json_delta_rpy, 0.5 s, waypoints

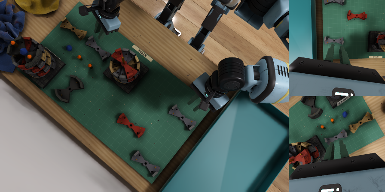R 480 -143 120, 41 -13 -90, -32 -95 -1, 18. L 481 287 161, 42 -9 -90, -20 -98 1, 18. Base. Camera 689 250 1080, -14 -12 -98, -63 77 -1

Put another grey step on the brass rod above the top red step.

{"right": {"position": {"x": 1.3, "y": -45.5, "z": -52.6}, "rotation": {"roll": -0.2, "pitch": 0.2, "yaw": 3.1}}, "left": {"position": {"x": 0.2, "y": -0.1, "z": 0.2}}, "base": {"forward": -0.3, "left": -0.1, "turn_left": 0.0}}
